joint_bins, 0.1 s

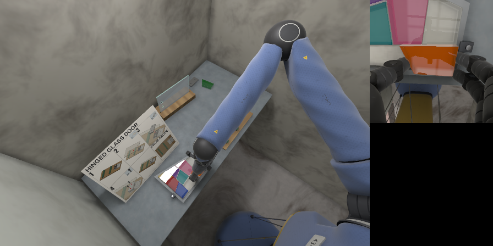R joints 114 26 -122 126 -63 4 -84, 585 -84 41, 2 -3 -100, 1 -100 3, 70, tips 0 -46 176, 15 47 178, -15 46 178. Torso joints 655. Base. Camera 465 131 990, 34 -35 -88, -77 -64 -4

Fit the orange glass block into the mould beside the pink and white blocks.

128 124 127 128 126 127 131 93 128 128 128 128 128 128 128 128 128 128 128 128 128
